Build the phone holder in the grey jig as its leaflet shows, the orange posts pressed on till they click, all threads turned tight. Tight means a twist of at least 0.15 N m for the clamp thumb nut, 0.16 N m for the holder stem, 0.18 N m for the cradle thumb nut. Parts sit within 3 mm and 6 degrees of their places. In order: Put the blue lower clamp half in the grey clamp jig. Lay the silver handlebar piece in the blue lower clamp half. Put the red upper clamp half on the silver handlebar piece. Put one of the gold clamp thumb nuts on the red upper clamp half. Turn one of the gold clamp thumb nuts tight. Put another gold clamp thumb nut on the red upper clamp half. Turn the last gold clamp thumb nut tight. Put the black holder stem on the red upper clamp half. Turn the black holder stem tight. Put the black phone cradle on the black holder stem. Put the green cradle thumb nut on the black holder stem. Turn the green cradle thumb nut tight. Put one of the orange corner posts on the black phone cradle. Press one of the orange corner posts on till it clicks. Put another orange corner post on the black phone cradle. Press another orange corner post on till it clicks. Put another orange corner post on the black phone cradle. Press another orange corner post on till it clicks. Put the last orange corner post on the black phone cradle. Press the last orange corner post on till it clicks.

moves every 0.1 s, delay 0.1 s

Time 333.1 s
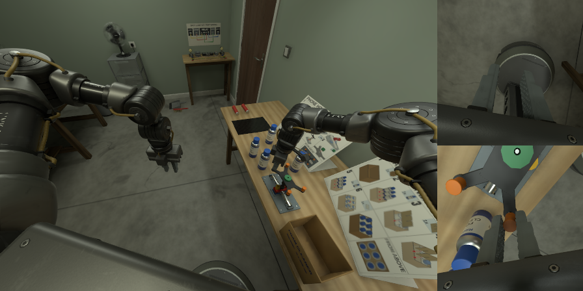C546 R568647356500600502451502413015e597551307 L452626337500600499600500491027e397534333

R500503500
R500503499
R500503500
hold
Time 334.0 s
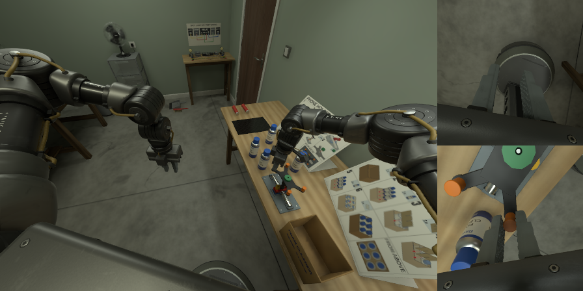C546 R568649357500600502451502413015e596552308 L452626337500600499600500491027e397534333

hold
hold
R500499500
R500493500
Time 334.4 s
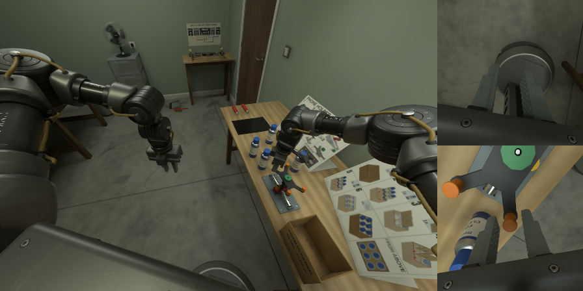C546 R569650356500600502451502413028e596552308 L452626337500600499600500491027e397534333

R500488500
R500489500499500500500
R499493500498500500500
hold
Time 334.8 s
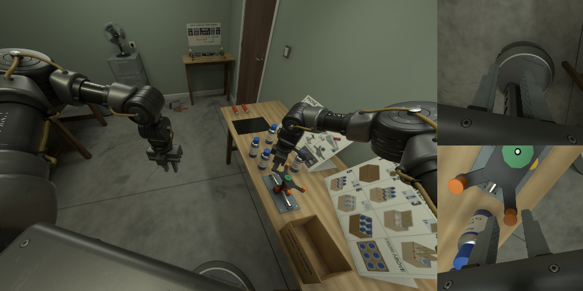C546 R569646357500600501451501413028e596550308 L452626337500600499600500491027e397534333

R499499501499500500500
R500500500
R500500500500500500472
hold
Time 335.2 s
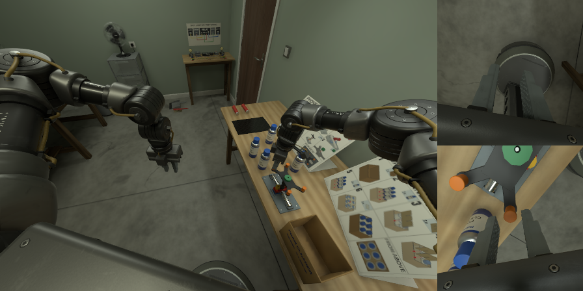C546 R568645357500600500451500413028e595550308 L452626337500600499600500491027e397534333

hold
hold
hold
hold
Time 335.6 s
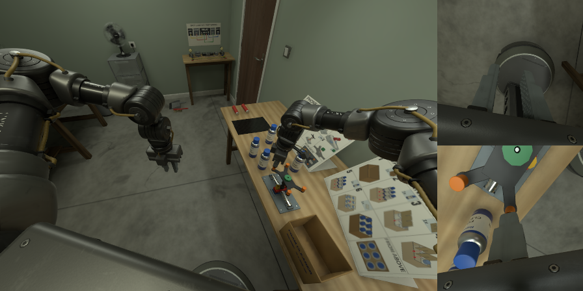C546 R568645357500600500451500413000e595550308 L452626337500600499600500491027e397534333

R501502499
R501505499
R501507499
R501508499
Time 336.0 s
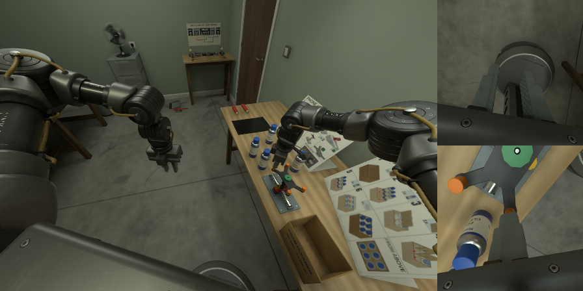C546 R568647357500600500451500413000e595551308 L452626337500600499600500491027e397534333

R501508499
R502508497
R502508497
R502508497
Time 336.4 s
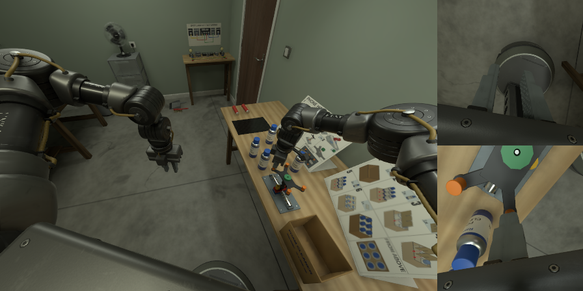C545 R569648357500600501451501413000e596552308 L453626337500600500600500491027e397534333

R502505497
R501499497
R500496499
R500495501
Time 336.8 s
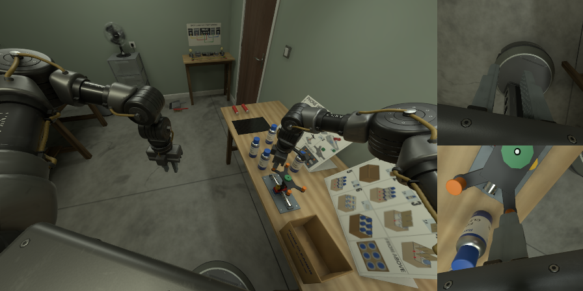C546 R568647357500600501451500413000e596551308 L452626337500600499600500491027e397534333

R500496500499500500529
hold
hold
hold
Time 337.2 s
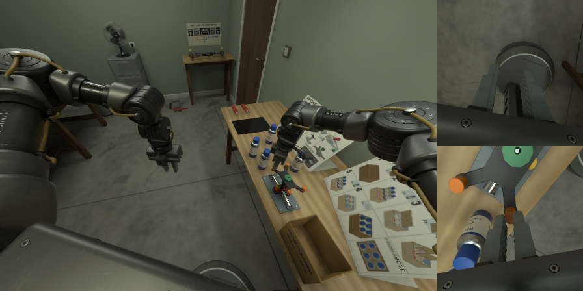C546 R568646357500600500451500413025e595551308 L452626337500600499600500491027e397534333

R500500500
hold
R500503500
R500510500
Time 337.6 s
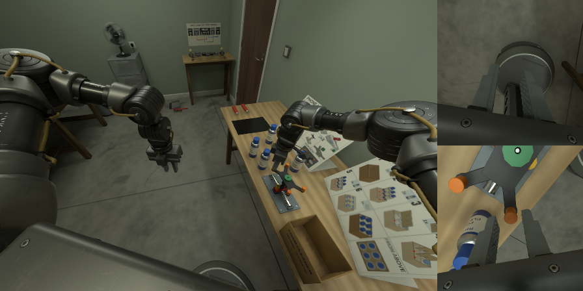C546 R568646357500600500451500413029e595551308 L452626337500600499600500491027e397534333

R500512500
R500508500
R500503500
hold
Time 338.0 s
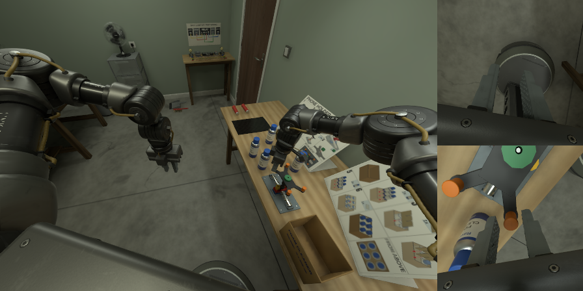C546 R568650357500600499451500413029e594554308 L452626337500600499600500491027e396534333

hold
R500499500501500500471
hold
R500500500
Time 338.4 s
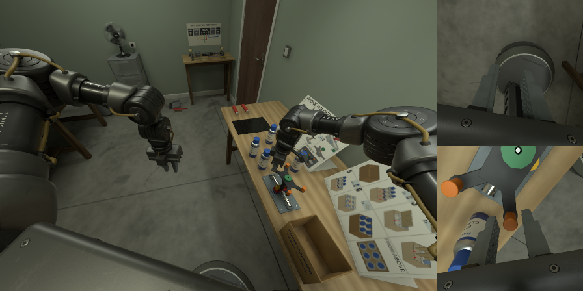C546 R568650357500600500451500413024e595553308 L452626337500600499600500491027e397534333

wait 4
R500499500
R500498500
R500497500
hold
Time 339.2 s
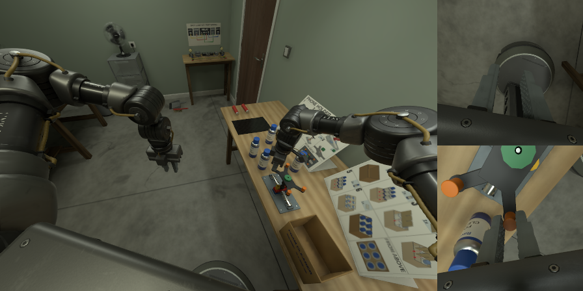C546 R568650357500600500451500413015e595553308 L452626337500600499600500491027e396534333

hold
hold
R499500500
R500502500500500500512
R500502499
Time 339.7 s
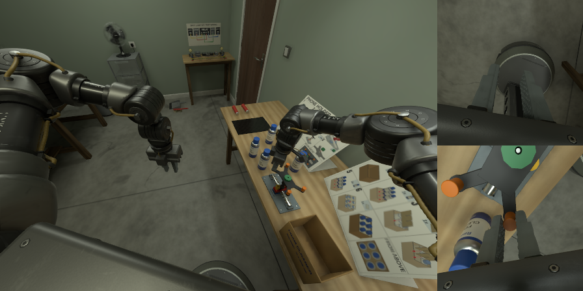C546 R568650357500600500451500413015e595554308 L452626337500600499600500491027e397534333

hold
hold
R501499500
R500492500
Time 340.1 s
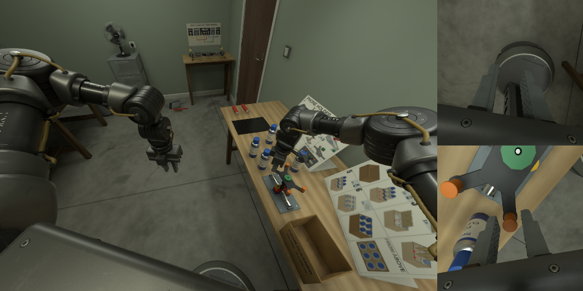C546 R568650357500600500451500413027e595554308 L452626337500600499600500491027e396534333

R500484499
R503477493
R507473484e519476491
R514470471
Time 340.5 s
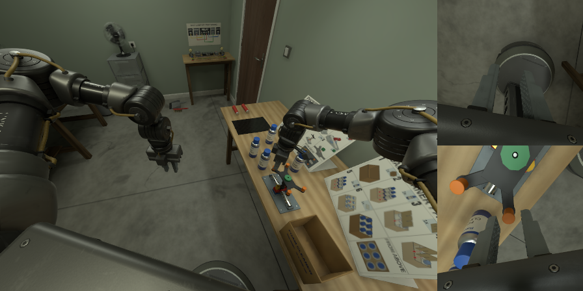C546 R570641353500600501451501413027e600546306 L453626337500600499600500491027e397534333

R519469458
R522471453
R521473454
R516477464e527481477
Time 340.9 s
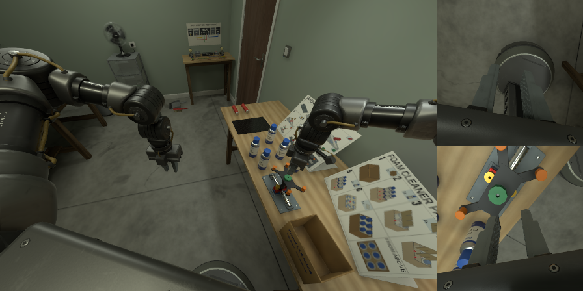C546 R578628335500600501451501413027e618536295 L452625337500600499600500491027e396534333

R510482478e513481485
R504491490e504488493
hold
hold
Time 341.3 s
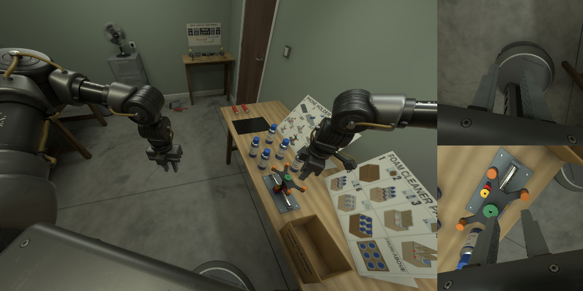C546 R581623329500600501451501413027e622531290 L453626337500600499600500491027e397534333

hold
hold
hold
hold
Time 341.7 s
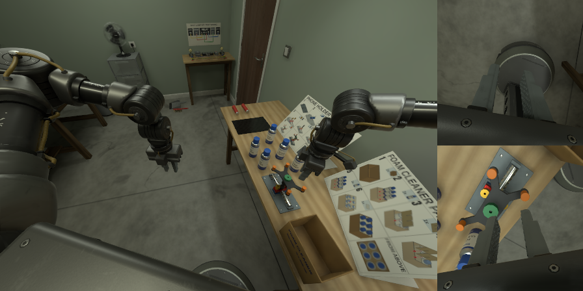C546 R581624329500600500451500413027e622531290 L452625337500600499600500491027e396534333

hold
hold
hold
hold
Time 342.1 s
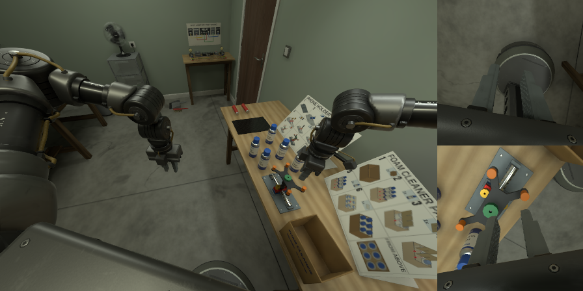C546 R581624329500600500451500413027e622531290 L452626337500600499600500491027e396534333

hold
hold
hold
hold
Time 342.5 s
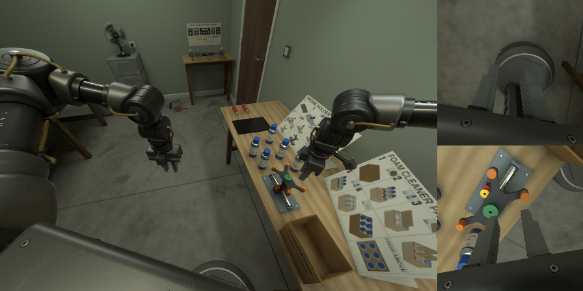C546 R581624329500600500451500413027e622531290 L452626337500600499600500491027e396534333

done
